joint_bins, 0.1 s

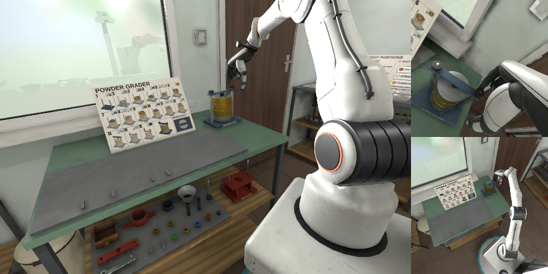R joints 45 33 67 8 58 -56, 649 -459 202, 0 0 -100, 97 -25 0, 50, tips 21 20 176, 21 120 178, 9 61 105, -14 58 93, -30 55 85. Torso joints 405. Base. Camera 56 403 392, 63 -64 -43, -73 -68 -6

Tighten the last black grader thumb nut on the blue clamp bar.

130 125 132 130 128 125 66 128 128 128 128 127 128 128 128 128 128 128 128 128 128 128 128 128 128 128
